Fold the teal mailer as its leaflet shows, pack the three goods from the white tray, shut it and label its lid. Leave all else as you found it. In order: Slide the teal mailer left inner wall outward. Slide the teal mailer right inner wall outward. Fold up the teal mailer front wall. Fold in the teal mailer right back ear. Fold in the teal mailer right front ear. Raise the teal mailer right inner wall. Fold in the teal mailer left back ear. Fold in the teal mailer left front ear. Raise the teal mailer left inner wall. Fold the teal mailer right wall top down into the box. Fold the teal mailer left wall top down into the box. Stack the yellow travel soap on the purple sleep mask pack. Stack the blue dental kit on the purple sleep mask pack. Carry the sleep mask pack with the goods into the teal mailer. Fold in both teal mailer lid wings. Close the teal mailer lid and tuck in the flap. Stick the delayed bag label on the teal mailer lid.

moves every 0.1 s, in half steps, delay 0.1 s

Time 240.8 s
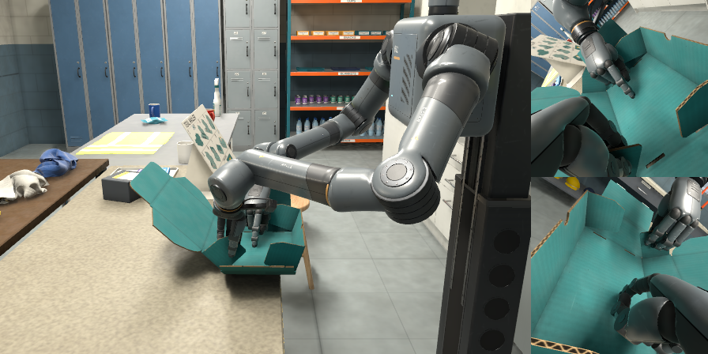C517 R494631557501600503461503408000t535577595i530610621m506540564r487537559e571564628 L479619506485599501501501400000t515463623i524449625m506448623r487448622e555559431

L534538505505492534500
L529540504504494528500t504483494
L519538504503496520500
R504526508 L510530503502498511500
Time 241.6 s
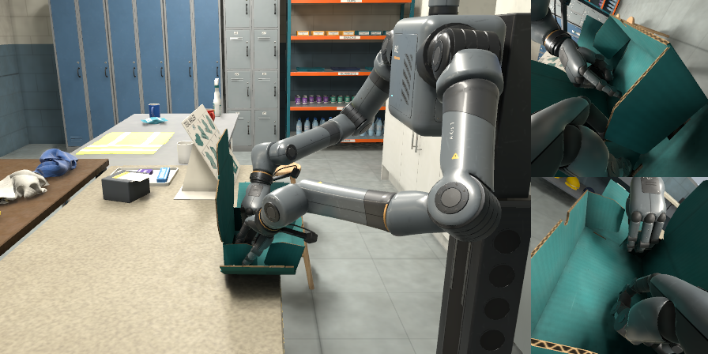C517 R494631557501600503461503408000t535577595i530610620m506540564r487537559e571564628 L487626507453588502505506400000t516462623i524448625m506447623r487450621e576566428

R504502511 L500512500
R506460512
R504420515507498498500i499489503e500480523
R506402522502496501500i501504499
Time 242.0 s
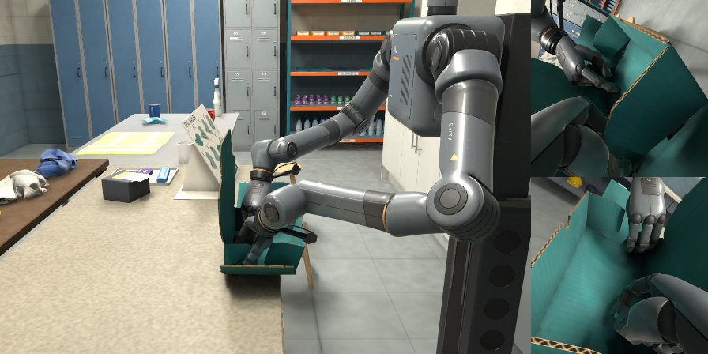C517 R495625559503600506461507408000t535577595i528599623m506540564r487537559e572562631 L486627508454589503505506400000t517462623i524448625m506447623r487450621e576566428

R512410537496494502500i501509498
R514418551490490503500i501510497
R513428565486486502500 Lt504485495r500504498
R515436574485484504500i500503499
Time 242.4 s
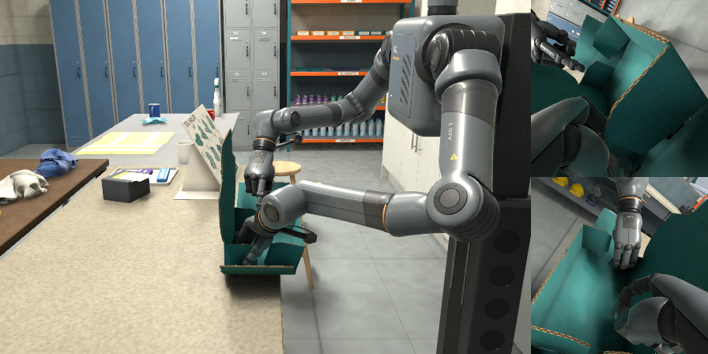C517 R497606567500600501466501406000t535577595i529608621m506540564r487537559e577552642 L487627508454589503505506400000t517462623i524448625m506447623r487450621e576566428

R510446583485482504500 Lm500500501
R504458591486482502500e531462528
R498470596487482500500
R491482601487480500500 Lm500502498
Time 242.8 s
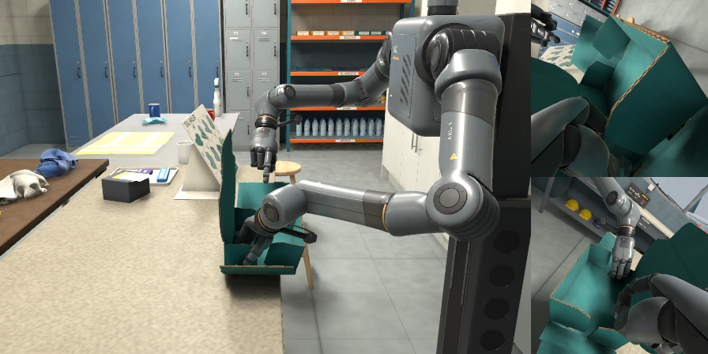C517 R499595583497600491477491403000t535577595i530610621m506540564r487537559e583544648 L487627508454589503505506400000t517462623i524448625m506447624r487450621e575566428

R489494604487482500500 L501508498
R490506603490484500500
R493520600493488500500
R496534592496492499500
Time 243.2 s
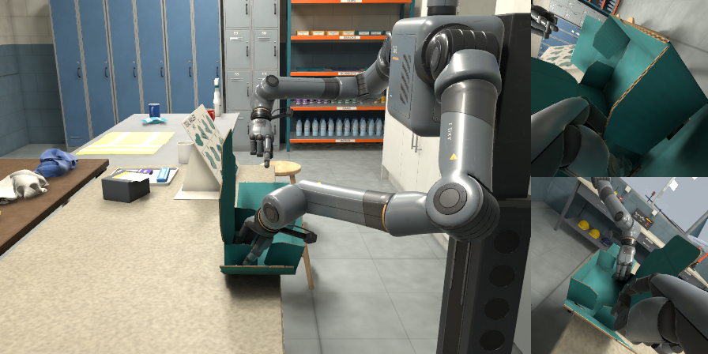C517 R498594608498598481492481402000t535577595i530610621m506540564r487537559e584542649 L487627508454589503505506400000t517462623i524448625m506448623r487450621e576566428

R498532569
R499518532500498500500
hold
Li499515493
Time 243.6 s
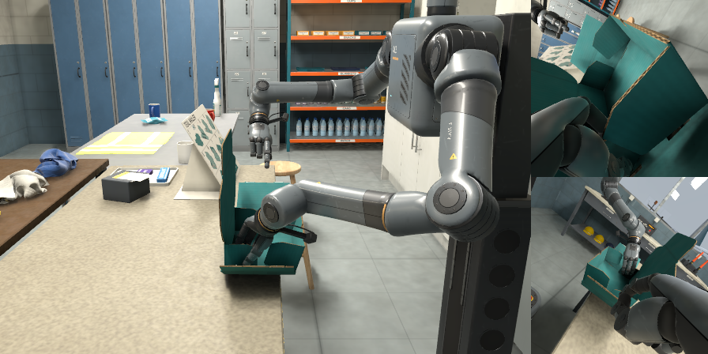C517 R498599620499598479495479402000t535577595i530610621m506540564r487537559e582543648 L487627508454589502505505400000t517462623i524448625m506448623r487450621e576566428

hold
hold
hold
Rt500493508i500500501m500499505r500500501
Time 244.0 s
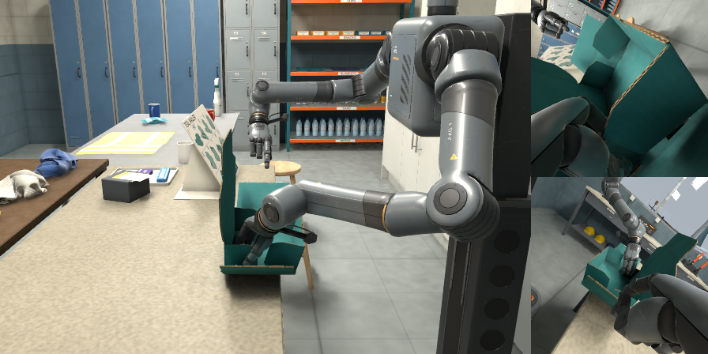C517 R498599619499598479495479402000t535577595i530610621m506540564r487537559e582543648 L487627507454589502505506400000t517463623i524448625m506448623r487450621e576566428

Rt497473522i500498501m500500522r501497514
Rt490439530i500497502m500527551r500510545
Rt485429521i500496502m500560553r497547559
Rt486444507r495564545
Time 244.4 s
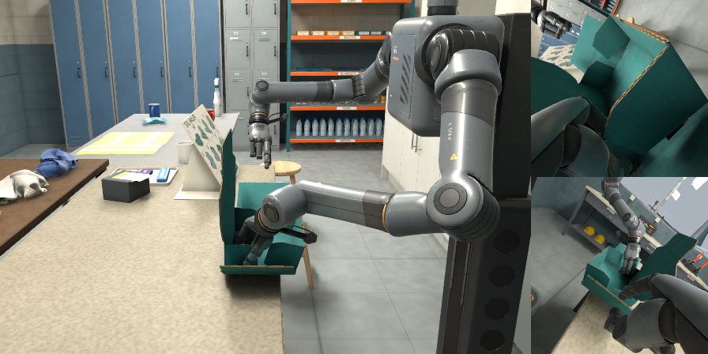C517 R498599619499598479495479402025t530538623i529608622m506550605r488537592e582543648 L487627507454589502505506400000t517463623i524448625m506448623r487450621e576566428

Rt490464496m500537508r495558516
Rt495481495m500519499 Lm500501500
Rt498490497r499513497
Rm500506500
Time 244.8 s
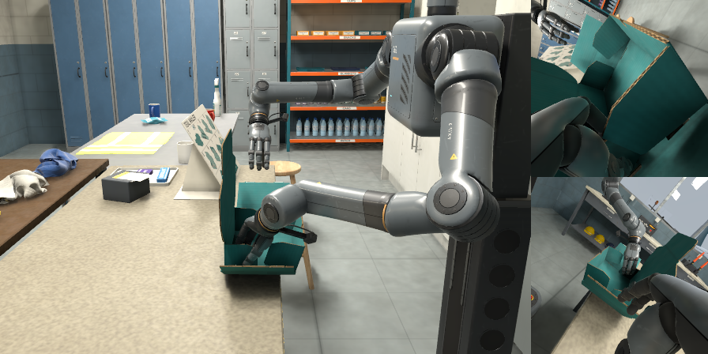C517 R498599619499598479495479402095t518491623i529606623m506601625r482602622e582543648 L487627507454589502505506400000t517463623i524448625m506448623r487450621e576566428

hold
Rr500501500
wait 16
Li499516493m500499500r500504498
hold
hold
Lt504485495i499515493m500503499
hold
hold
hold
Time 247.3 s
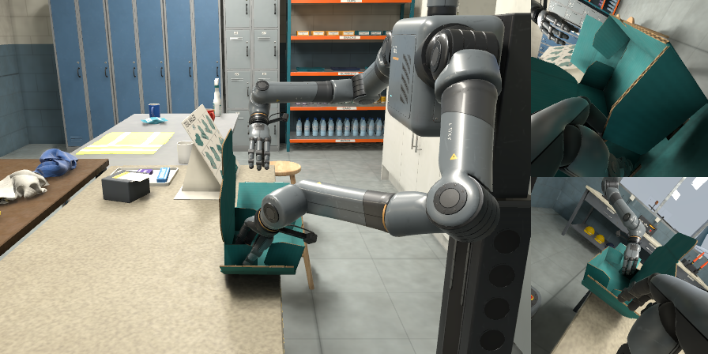C517 R498599619499598479495479402096t517487622i529606623m506607625r482607621e582543648 L487627507454589502505506400000t517463623i524449625m506448623r487450621e576566428

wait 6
R498532499497500500500t500502501i500498501m500497500r500497500
R498564496494500501500t499504502i500495502m500495500r501494500
R498576496493500500500
R498572493493500500500t500506501i499495501m500498500r500498500
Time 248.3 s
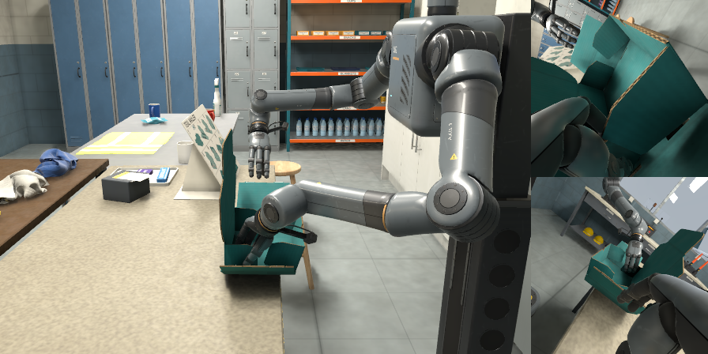C517 R498610619499597476495476403095t517491623i529602625m506603625r482602621e580548645 L487627508454589503505506400000t517463623i524449625m506448623r487450621e576566428

R499554482494500501500t500504501i500499500r500497500
R498530469496500502500t500508502i500498501m500498500r500495500
R498506456493500500500t500503500i500499500r500498500
R497486448487500500500t500503500i500496500m500495500r500495500e502506494
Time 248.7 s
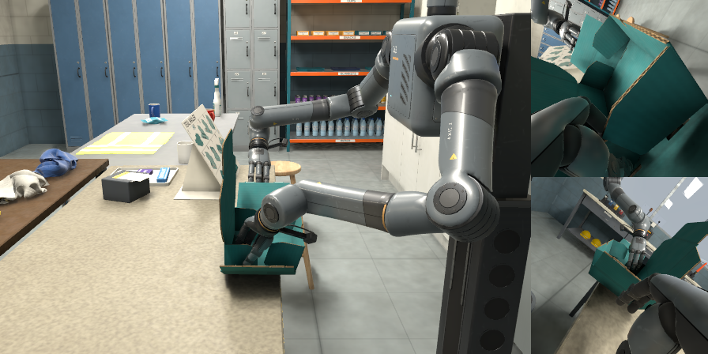C517 R497617612499596470495470405086t517498625i528599626m506601625r483598621e579553641 L487627507454589502505506400000t517463623i524449625m506448623r487450621e576566428

R497474445479500502500t500501499m500495500e504508495
R497468440473500502500t500503499i500498499m500495500r500495500e504514491
R495468434479500504500t500503500i500497500m500495500r500496500
R491472428485500506500t500505500i500496500m500495500r500495500
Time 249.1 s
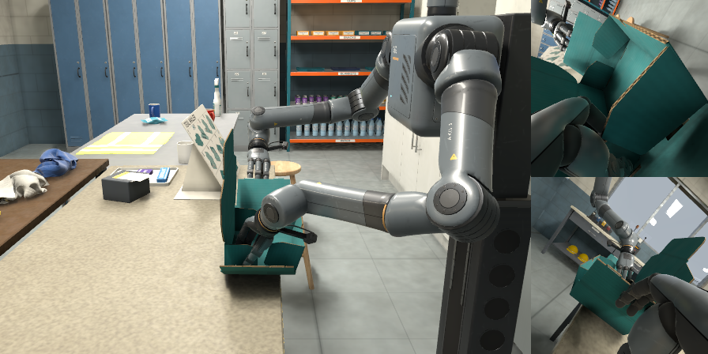C517 R496611598496590456496456410078t517501624i528595625m506594625r483593621e580556640 L487627508454589502505505400000t517463623i524449625m506448623r487451621e576566428

R493478427490500507500t500505500i500496500m500495500r500495500
R494484425491500506500i499494500m500495500r500495500
R494490425490500503500t500504500i500496500m500495500r500496500
R496496429490498503500i500496500m500496500
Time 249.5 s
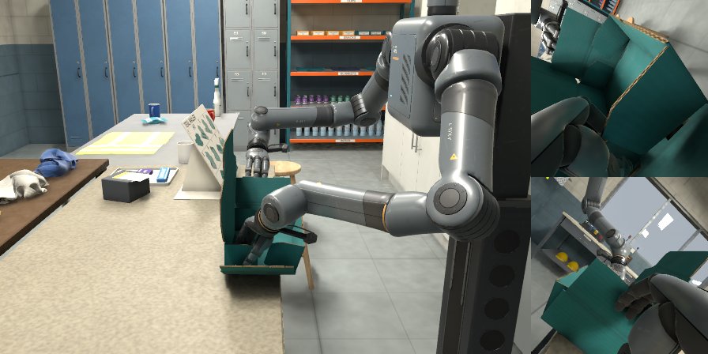C517 R495607584493586450498450414067t517505624i527589625m506588625r484587621e580559637 L487627507454589502505505400000t517463623i524449625m506448623r487450621e576566428

R497500438492498501500t500501500i500501500m500499500
R497506448493500500500t500506500i500497500m500499500
R497516455493500500500t500512500i500496500m500497500
R497524460t500517499i500493500m500494500r500497500 Li499516492m500501499r500502499
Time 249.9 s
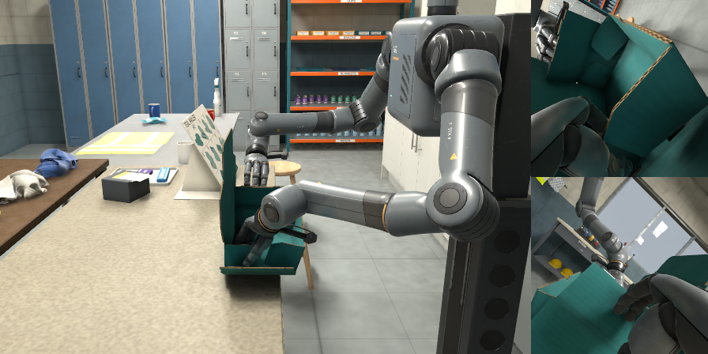C517 R494608570493582444499444417055t517512624i527582625m506585625r484586621e578564631 L487627507454589502505505400000t517463623i524448625m506449623r487451620e576566428

R497530470500502503500t501518498i499492499m500492499e494508488
R497534478506502505500t500496500i500499500m500498500
R495534486515502504500r500497500
R496532489522502504500t499489501i500502500m500501500r500497500
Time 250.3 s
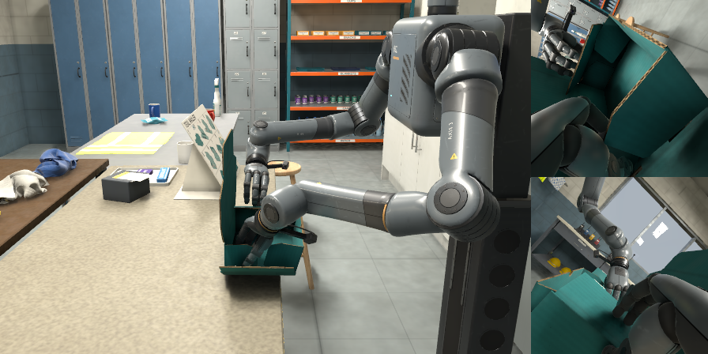C517 R494614564491584447500447415045t517518623i527579625m506580624r484583621e577565629 L487627507454589502505505400000t517463623i524448625m506448623r487451620e576566428

R494530488528504506500
R494528488530504507500
R496520492519502504500m500500501
R498514499i500498500
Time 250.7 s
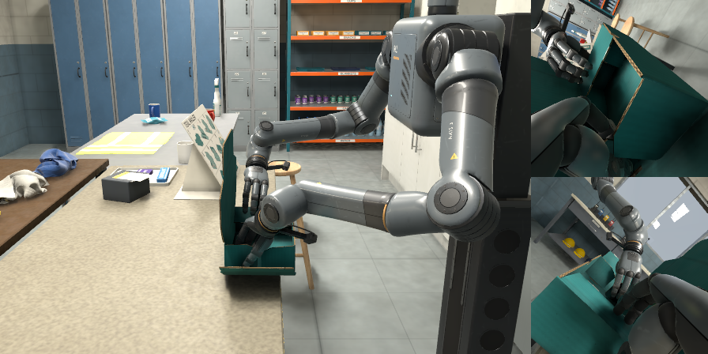C517 R493618562487591461500461408051t517514624i527582624m506581624r484580621e577564630 L487627507454589502505506400000t517463623i524449624m506448623r487451620e576566428

Ri500497500m500499501
hold
Ri500496501m500498501
R499506504
R499500504i500495501
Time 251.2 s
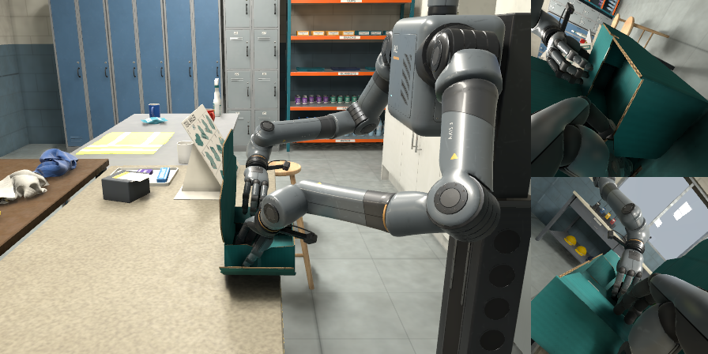C517 R493617562487591461500461408051t517514624i527582625m506581625r484580621e577564630 L487627507454589502506506400000t517463623i524448624m506448623r487451620e576566428

Ri500495500m500498500
R499502504
Ri500496499
Rm500501500
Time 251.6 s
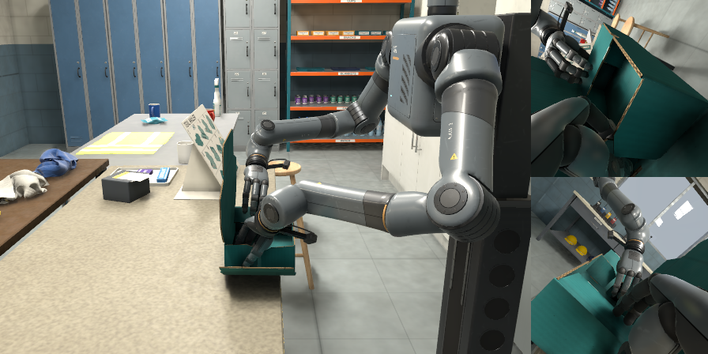C517 R493617562487592462500462408049t517514624i527580625m506579625r484580621e577564631 L487627507454589502506506400000t517463623i524448624m506448623r487451620e576566428

hold
R499512504509502502500t500502500i500498500m500499500r500495500 Lt503485495r500502499
R498526503519504504500t500507499i500496499m500497499r501493500
R496536505527504508500m500496499
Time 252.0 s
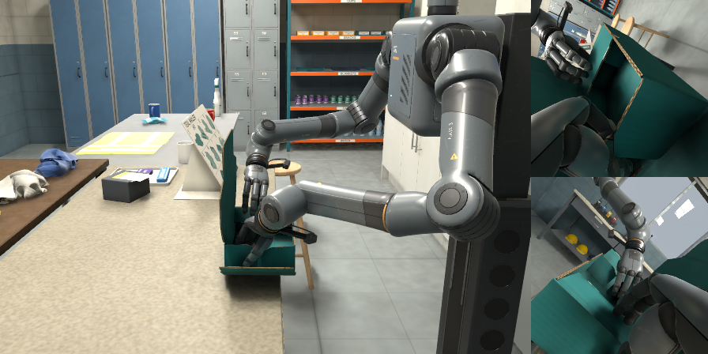C517 R493617562486592464500464407050t517514624i527581625m506580625r485579621e577564631 L487627507454589502506506400000t517463623i524448624m506448623r487451620e576566428

R495550504531506508500i499494500
R492562504531506508500
R490572510534508508500
R488572509536508509500
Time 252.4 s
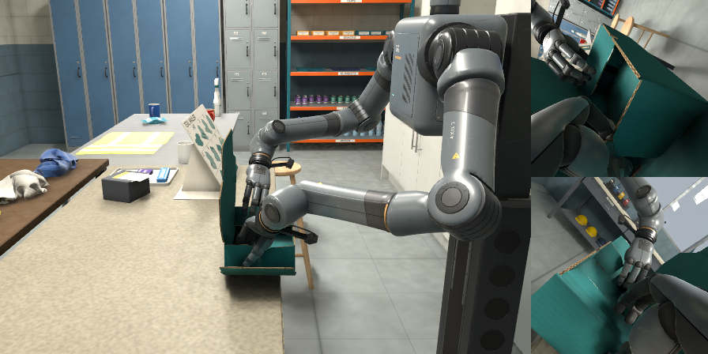C517 R492623563478596482498481402044t517519623i527580624m506578624r485574621e577564631 L487627507454589503505506400000t517463623i524449624m506448623r487451620e576566428

R487532500530508513500t500503500i500495500m500497500r500498500
R496518502523506510500t500503500i500495500m500497500r500497500
Rt500503500m500497500r500497500
R497508510t500505500i500495500m500497500r500498500
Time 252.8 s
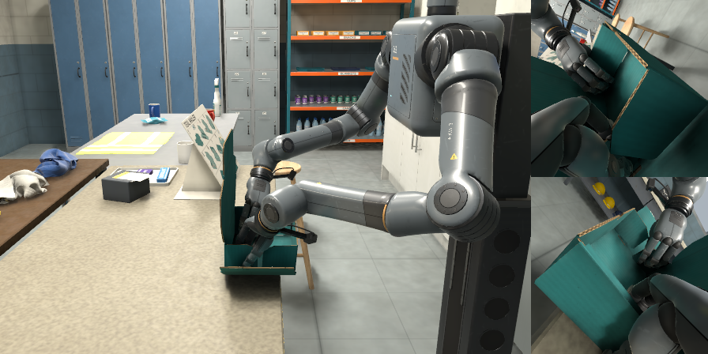C517 R490629563471596500495498400038t517521623i526576624m506575624r485572621e577565629 L487627507454589502506505400000t517463623i524449624m506448623r487451620e576566428

R496510515t501507499i500494499m500497500r500498500
R498510516t501508499i499492499m500497500r500498500
R499508514t500508498i499491499m500496499r500498500
R500508513t500508498i499491499m500495499r500498500
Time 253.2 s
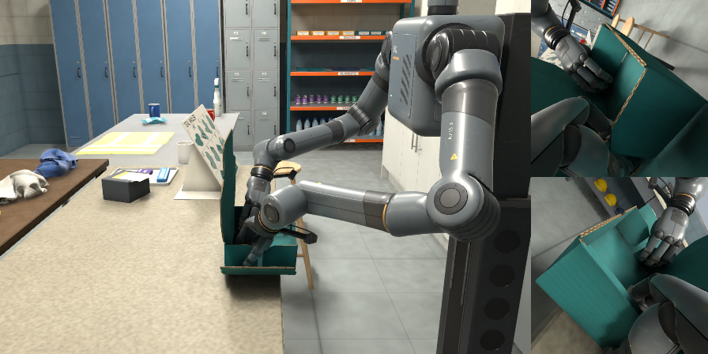C517 R490629564471596500495499400034t517524623i526575624m506573624r485569621e577565630 L487627507454589502505506400000t517463623i524449624m506448623r487450620e576566428

R500508513t500509498i499490499m500495499r500497500
R501508516t501509498m500495499
Rt501509498i499490498m500495499
R502508511503500500500t501510498i499491498m500495499r500497499
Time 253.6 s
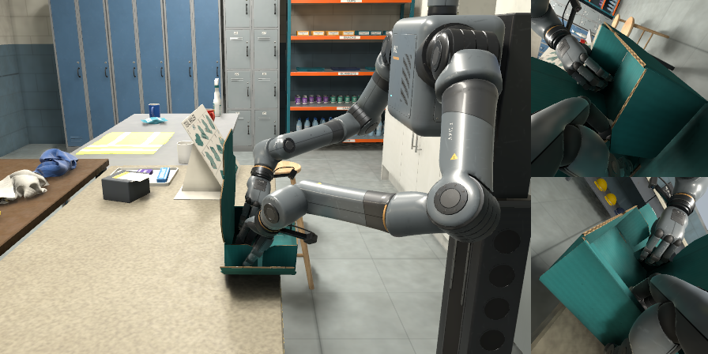C517 R490629565471596501494499400025t517529622i526571624m506569624r486567621e578564631 L487627507454589503505506400000t517463623i524449624m506448623r487450621e576566428

R500508510t501511498i499491499m500494499
Rt501512497i499490498r500497499
R500508507t501514496i499488498m500493498
Rt501515496i499487497m500492498
